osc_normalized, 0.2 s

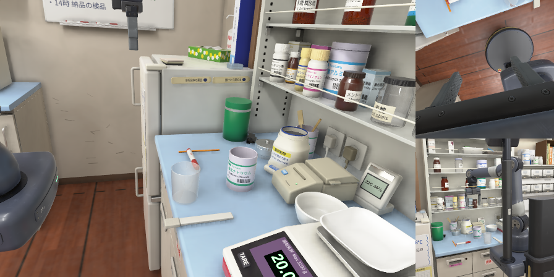R 369 204 373, 0 0 -100, 0 -100 0, 88. Camera 355 -556 425, 27 89 -38, 96 -26 6

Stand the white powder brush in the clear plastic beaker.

[0.031, -0.165, -0.129, 0.001, -0.018, 0.000, 0.02]
